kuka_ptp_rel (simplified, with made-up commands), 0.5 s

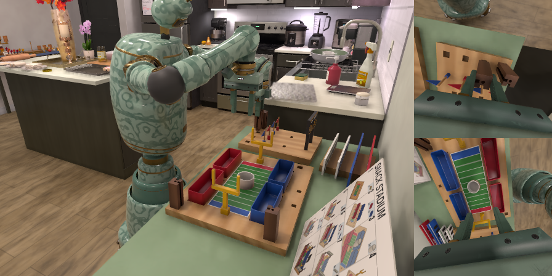R joints 109 59 -79 115 -126 132 115, 432 -272 271, 0 0 -100, -96 26 0, 46. L joints 90 34 -82 105 121 -116 89, 479 135 128, 1 0 -100, 32 95 0, 30. Torso joints 283. Base. Camera 502 -1142 566, -19 89 -41, 98 21 0

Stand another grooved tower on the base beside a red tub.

R: PTP_REL {A1 0.29, A2 -0.07, A3 0.02, A4 -0.02, A5 0.03, A6 0.24, A7 -0.06}
L: PTP_REL {A1 5.70, A2 -15.17, A3 -4.12, A4 -1.21, A5 3.60, A6 1.78, A7 15.50}
L: GRIP(20.3)
SET_torso({t1 -1.4})
